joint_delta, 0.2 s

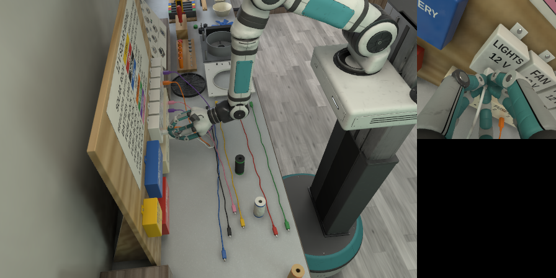R joints -3 56 121 2 -67 108, 672 19 246, 94 0 -34, -10 -95 -29, 5, tips 0 -10 145, 10 -3 145, 5 9 145, -8 9 145, -11 -4 145. Torso joints 922. Base. Camera 562 767 1059, -1 -65 -76, -100 8 -5

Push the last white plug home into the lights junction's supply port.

R500501498499501500509t500489501i509497500m507506500r496508500l492498500 B500500500
